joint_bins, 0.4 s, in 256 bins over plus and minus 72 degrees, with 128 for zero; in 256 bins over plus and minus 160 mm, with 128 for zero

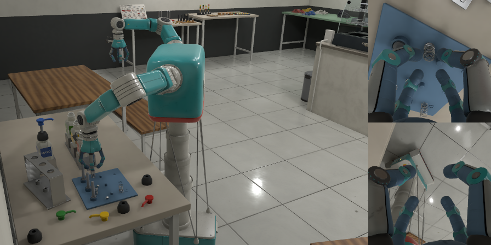R joints 84 94 -69 108 -73 94 13, 399 -423 297, -1 0 -100, -93 -36 1, 49, tips 0 -31 123, 31 0 123, 0 31 123, -31 0 123. L joints 64 98 -93 124 -99 56 -31, 310 446 62, 0 1 -100, 28 -96 -1, 29, tips 0 21 124, 21 0 123, 0 -21 123, -21 0 123. Torso joints 442. Base. Camera -155 1731 825, 7 -92 -39, -100 -8 2

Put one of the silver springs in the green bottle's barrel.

128 128 128 128 128 128 128 99 128 128 128 128 128 128 128 128 128 128 128 128 129 124 121 125 124 123 131 1 128 122 128 123 128 128 128 134 128 133 128 128 127 128 128 128
